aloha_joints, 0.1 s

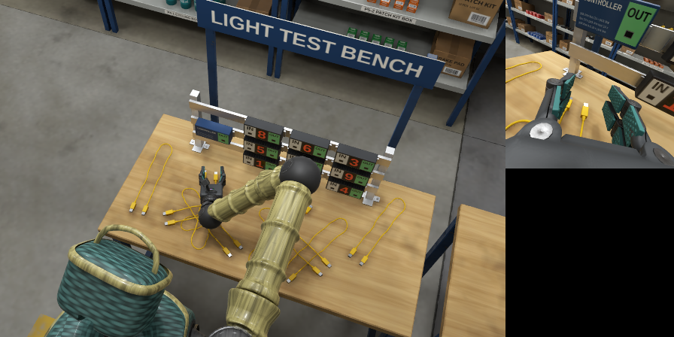R joints 95 16 34 103 -7 71 143, 836 -44 916, 95 13 -29, 13 -99 0, 60. Torso joints 819. Base. Camera -191 -264 2591, 54 4 -84, 11 -99 3
[1.652, 0.285, 0.594, 1.789, -0.117, 1.242, 2.489, 0.53, 0.819, 0.000, 0.000, 0.000]

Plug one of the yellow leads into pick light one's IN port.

[1.643, 0.283, 0.594, 1.775, -0.121, 1.237, 2.491, 0.53, 0.818, 0.000, 0.000, 0.000]
